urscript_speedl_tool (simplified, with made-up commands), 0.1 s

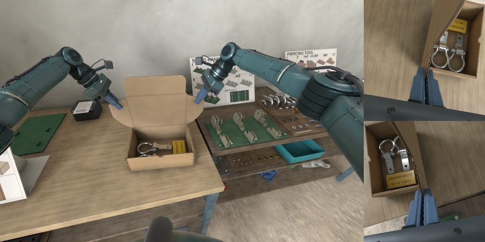R 64 326 535, -51 86 -2, -11 -4 99, 2. L -249 328 500, 50 86 9, 11 4 -99, 2. Base. Camera 538, 0 63 77, 100 0 0

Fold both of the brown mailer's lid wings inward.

right: speedl(in_tool([0.002, -0.033, 0.007, -0.35, -0.03, 0.54]), a=5)
right: rq_move(255)
left: speedl(in_tool([-0.004, 0.033, 0.003, 0.38, 0.01, -0.50]), a=5)
left: rq_move(255)
set_base([0.000, 0.000, 0.00])
